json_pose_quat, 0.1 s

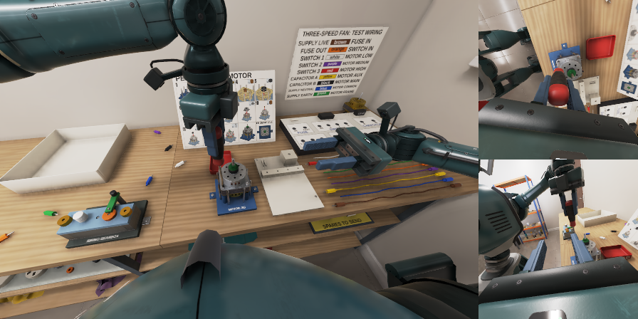R 326 -215 240, 0 100 0, 100 0 0, 48. L 379 -9 252, 1 -1 -100, 90 -44 1, 29. Base. Head -10 45. Camera 109 -13 472, 70 -12 -71, -17 -99 0
{"right": {"position": [0.326, -0.215, 0.240], "rotation": [0.499, -0.500, -0.501, -0.501], "gripper": 0.048}, "left": {"position": [0.379, -0.009, 0.252], "rotation": [0.005, 0.849, 0.528, 0.001], "gripper": 0.029}, "base": [0.000, 0.000, 0.000], "head": [-0.166, 0.785]}

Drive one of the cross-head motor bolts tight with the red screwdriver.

{"left": {"position": [0.382, -0.008, 0.249], "rotation": [0.002, 0.956, 0.294, -0.003], "gripper": 0.000}, "head": [-0.165, 0.785]}
